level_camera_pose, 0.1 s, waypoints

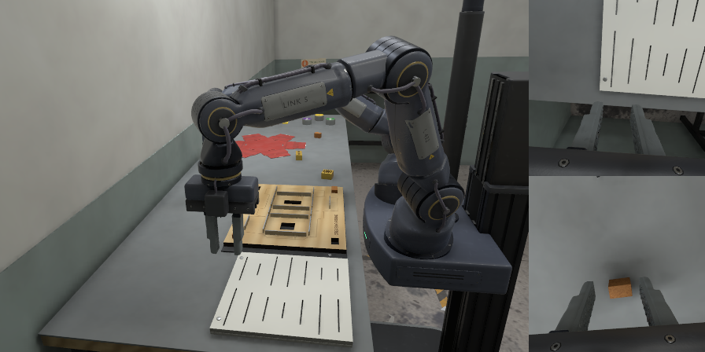R -165 467 1280, 1 100 0, -47 0 -88, 48. L -74 361 587, 0 100 -1, 99 0 -16, 30. Base. Camera 512, -1 37 93, 100 3 0
R459617570501600500453500412048 L481590397500600499599500484030 B500500500

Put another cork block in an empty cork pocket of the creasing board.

R454620572500600501451501413048
